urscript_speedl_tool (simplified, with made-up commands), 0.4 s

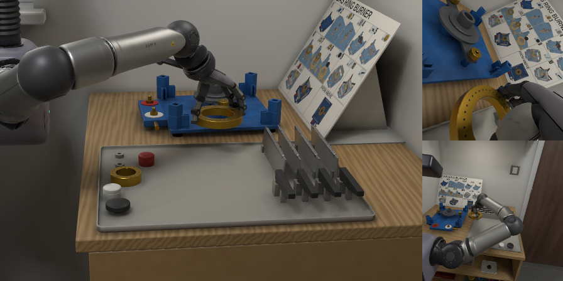R 20 470 1376, 2 100 0, 77 -1 64, 81, tips 12 -17 100, 18 95 101, 3 94 104, -11 92 101. Base. Camera 549, 1 36 93, 100 -2 0

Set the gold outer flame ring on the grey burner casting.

speedl(in_tool([0.148, 0.127, -0.056, 0.01, 0.00, -0.26]), a=5)
rq_move(0)
set_thumb([0.000, 0.000, 0.000])
set_index([0.000, 0.002, 0.000])
set_middle([0.000, 0.000, 0.000])
set_ring([0.000, -0.003, 0.001])
set_base([0.000, 0.000, 0.000])
